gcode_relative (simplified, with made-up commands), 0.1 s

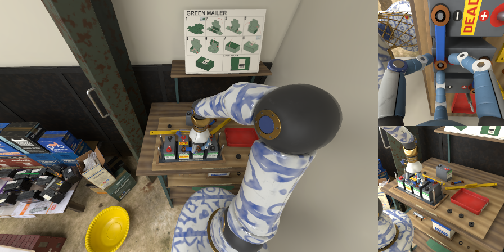R 396 87 969, -1 -1 -100, 87 -50 -1, 31, tips 0 -24 146, 20 12 146, -20 11 146. Base. Camera 19 148 1549, 67 -2 -74, -4 -100 0

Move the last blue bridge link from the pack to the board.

G91 G1 X0.0 Y0.0 Z0.0 A0.0 B0.0 C0.0 S28.0
M100 (thumb) 0.0 1.9 0.0
M100 (index) -1.9 -1.3 -0.1
M100 (middle) 2.2 -1.2 -0.1
